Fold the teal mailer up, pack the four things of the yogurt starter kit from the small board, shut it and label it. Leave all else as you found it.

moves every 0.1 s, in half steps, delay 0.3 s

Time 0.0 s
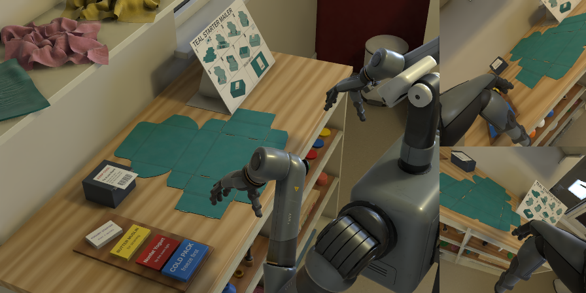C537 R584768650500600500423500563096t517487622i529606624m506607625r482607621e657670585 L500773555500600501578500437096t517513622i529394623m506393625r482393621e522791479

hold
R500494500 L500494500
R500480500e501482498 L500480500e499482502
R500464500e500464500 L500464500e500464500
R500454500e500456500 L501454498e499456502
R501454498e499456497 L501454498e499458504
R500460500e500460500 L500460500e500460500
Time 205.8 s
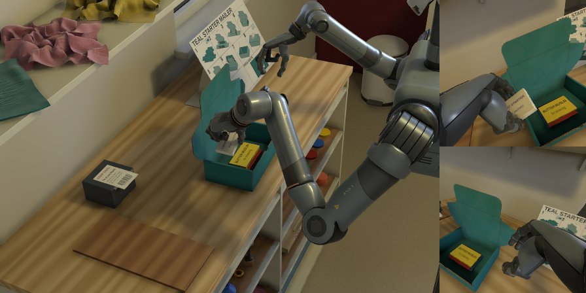C537 R526754692483589458407499535037t517520624i526573625m506574625r487540567e629762693 L492759610514593535592501460049t516486624i526421625m506421625r487459558e553771527

R441490521t500498500m500501500 L416478538
R450490520 L428484540499498502500
R472492510 L459490524
hold
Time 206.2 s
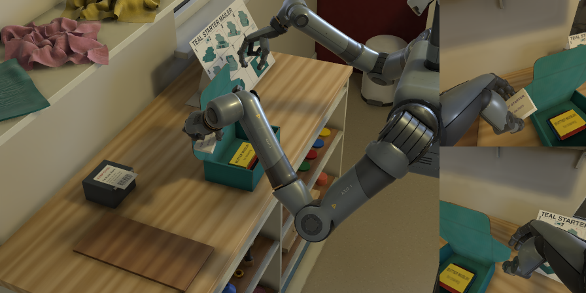C537 R511751697482588457408500539035t517521624i526573625m506573625r487540567e617756694 L475750608519588543591500459049t517486624i526421625m506421625r486458557e543762533

R503498497500502500500
hold
hold
hold
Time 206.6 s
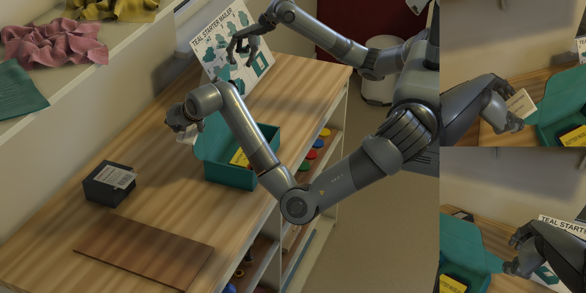C537 R506750699481588457408500540037t517520624i526573625m506573624r487540567e614754694 L467749612519588543592500460049t517486624i526421625m506421625r486458557e540759536

R499500502
L500502500
R501498503 L500502500
R501498503
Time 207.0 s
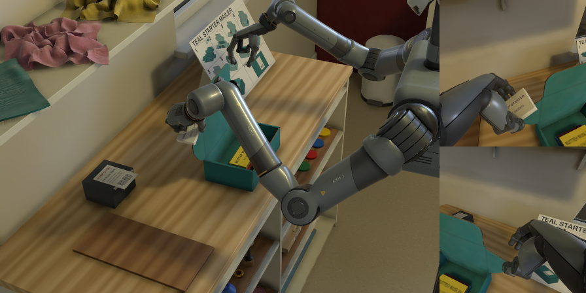C537 R506750699481588457408500540037t517520624i526573625m506573624r487540567e614754694 L467749612518588543592500460049t517486624i526421625m506421625r486458557e540759536

hold
hold
hold
L531488487t501481497
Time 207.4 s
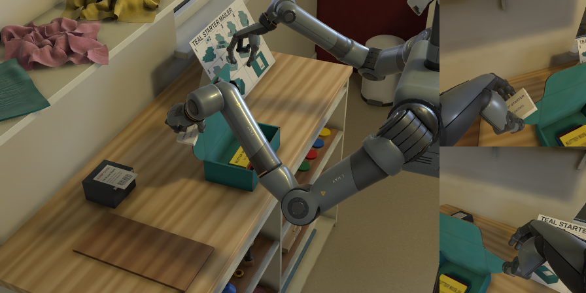C537 R506750699481588457408500540037t517520624i526573625m506573624r487540567e613754694 L467749612518588543592500460049t517486624i526421625m506421625r486458557e540759536

L563480474
L584490468
L593510473497500501500t502482497i499509499m500509498
L585534509488502505500
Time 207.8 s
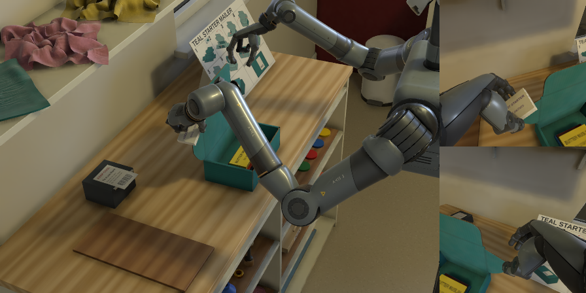C537 R506750699481588457408500540037t517520624i526573625m506573624r487540567e614754694 L471748610518588543592500460049t516486624i526421625m506421625r486458557e542762533

L572550550480502508500
L556560581476500509500
L545564596474500510500
L540564599473502512500
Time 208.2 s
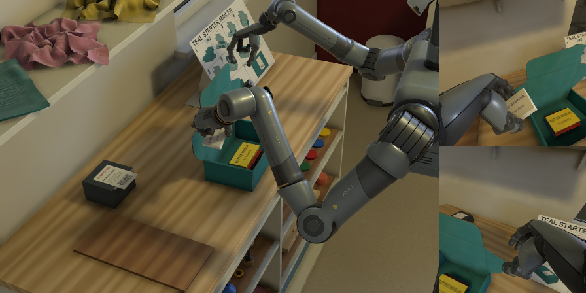C537 R506749698481588457408500540037t517520624i526573625m506573624r487540567e613754694 L491753611514592536592501460049t516486624i526421625m506421625r486458557e550769529

L541564595474502515500
L540566593474500515500
L535568587477500514500
R500500500 L525576567482500509500e500494546
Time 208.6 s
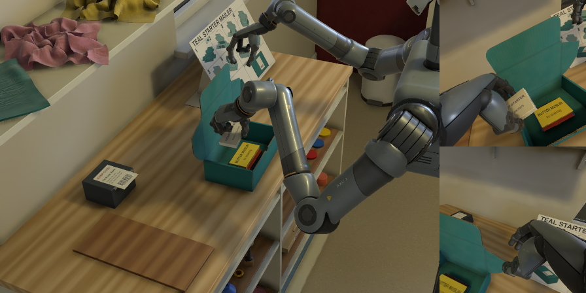C537 R506750699481588457408500540037t517520624i526573625m506573624r487540567e614754694 L500768632506599516592501460049t516486624i526421625m506421625r486458557e548767540

L513586546490500505500e507502525
L501588523495500503500e515510507
L496580507e516514495
L496558499e512512489
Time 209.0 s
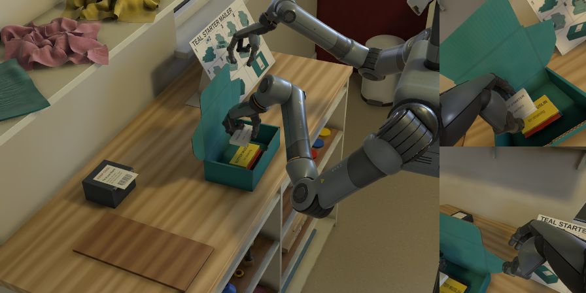C537 R506750699481588457408500540037t517520624i526573625m506573624r487540567e613754694 L505785647499600501592502460049t516486624i526421625m506421625r486458557e548766551

L499532497
L501516498
L500510500502500501500
hold
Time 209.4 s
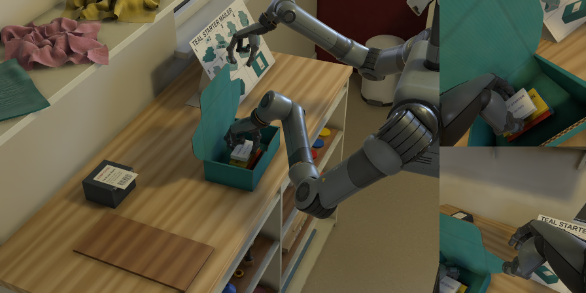C537 R506750699481588457408500540037t517520624i526573625m506573624r487540567e613754694 L504798648498600500592502460049t516486624i526421625m506421625r486458557e551768551

hold
hold
Lt501487499i499507500m500507499
Lt500496500i500502500m500502500
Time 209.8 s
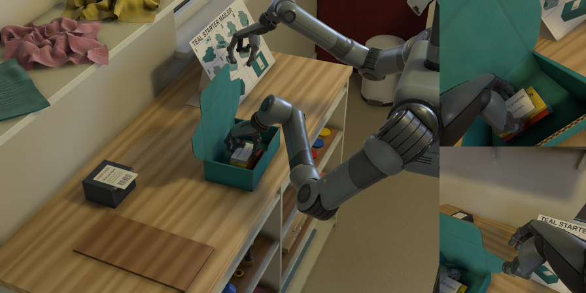C537 R506749699481588457408500540037t517520624i526573625m506573624r487540567e613754694 L504799648498600501592502460049t516486623i526421625m506421625r486458557e551769551

Lt500501500i500499500m500499500
Lt500501500i500499500m500499500
Lt500501500i500498500m500498500
L501502498t500502500i500498500m500498500
Lt500505500i501495500m500495500r500501501
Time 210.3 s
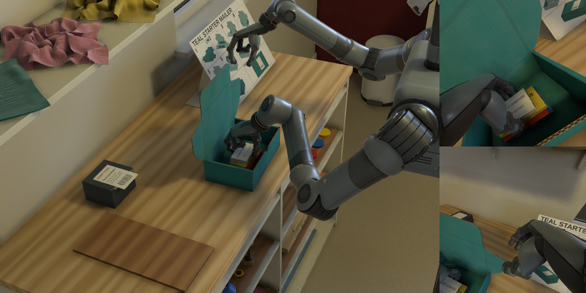C537 R506750699481588457408500540037t517520624i526573625m506573624r487540567e613754694 L504799648498600501592502460053t516489623i527419625m506419625r486458557e551769551

Lt501507500i501494500m500493500r500501505
Lt501505500r500502506
Lr500501506
Lr500501505
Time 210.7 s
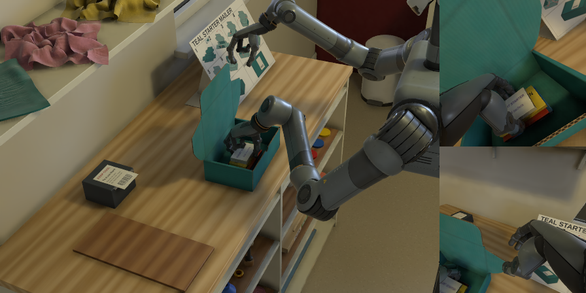C537 R506750699481588457408500540037t517520624i526573625m506573624r487540567e613754694 L504800648498600501592502460060t516492624i527415625m506415625r487458558e551769550

hold
Lr500500502
Lt500499500
hold
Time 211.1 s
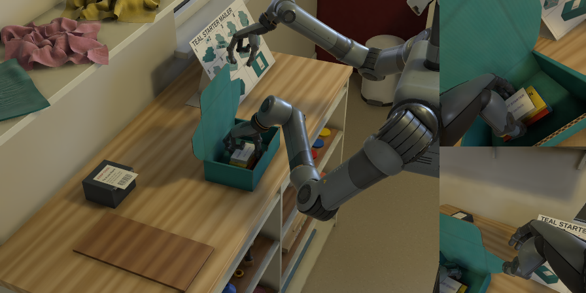C537 R506750699481588457408500540037t517520624i526573625m506573624r487540567e613754694 L504799648498600501592502460067t517496624i527412625m506411625r487460565e551769550

hold
hold
hold
L500498500
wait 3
L503464499
L502428494t500497500i500501500m500503500
L498410480503500497500t500495500i500503500m500505500
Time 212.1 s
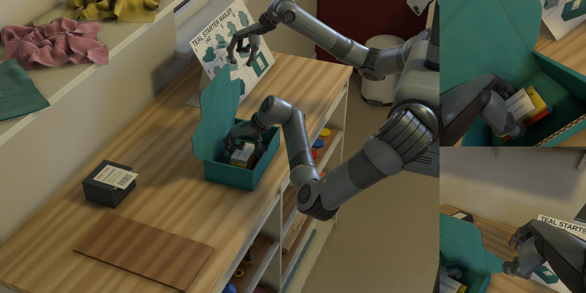C537 R506750699481588457408500540037t517520624i526573625m506573624r487540567e613754694 L504799648498600501592502460067t517495624i527412625m506411625r487460566e551769550

L489412463508500494500t500495500m500505500
L480422437515500492500t500495500i500504500m500505500e489498450
L471434415521500488500t500496500i500504500m500504500
L465440400525500487500i500504500
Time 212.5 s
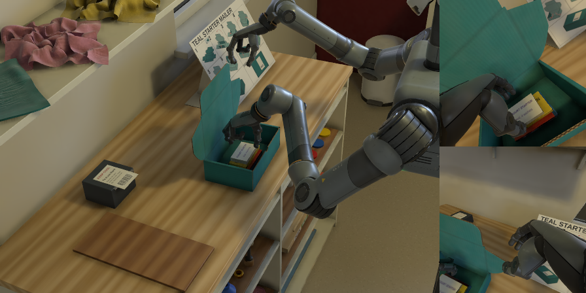C537 R506750699481588457408500540037t517520624i526573625m506573624r487540567e613754694 L504782644500600505592502460059t517491624i527414625m506415625r487460566e548767549

L463442398526500485500t500498500i500500499m500502499
L463444398526500485500t500492500i500503500m500505499r500500498
L460444401525500487500t500499500i500501500m500502500r500499500
L450444415523500486500t500494500i500505500m500504500r500500499
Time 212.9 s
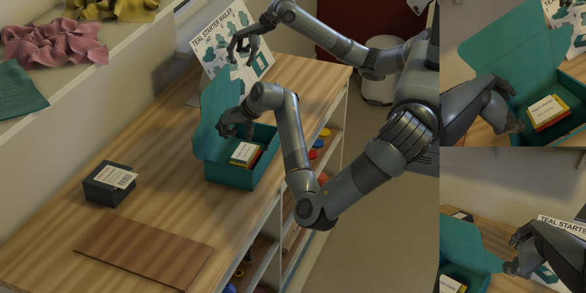C537 R506750699481588457408500540037t517520624i526573625m506573624r487540567e613754694 L498769626507598520592502460052t517487624i527419625m506419625r487460566e550769533

L435446435521500488500t500498500m500504500r500500501
L419458476513500492500t500497500i500505500
L412470518505500497500t500498500i500502500m500501500
L416478538502498501500t500490498i500505499m500504499r500500498
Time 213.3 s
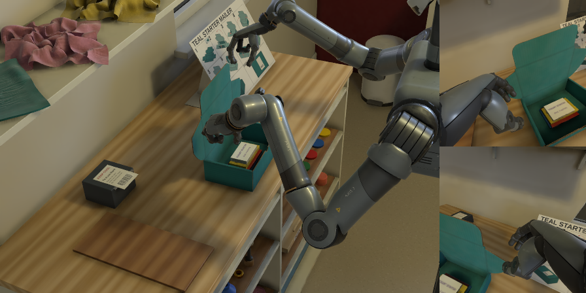C537 R506749699481588457408500540037t517520624i526573625m506573624r487540567e613754694 L487755605517590540592500460042t517481624i526422625m506424624r487460566e551768525

L428484540t500499500i500501500m500501500r500500501
L459490524t500494499i500504500m500504500r500500499
L487498508t500504501i500500501m500499501r500500501
hold
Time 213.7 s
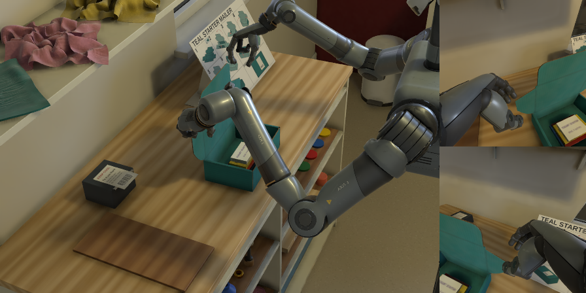C537 R506750699481588457408500540037t517520624i526573625m506573624r487540567e614754694 L469749611519588543592500460032t517476623i526427624m506428624r487460565e540759533

Li500499500
Lm500499500
hold
hold
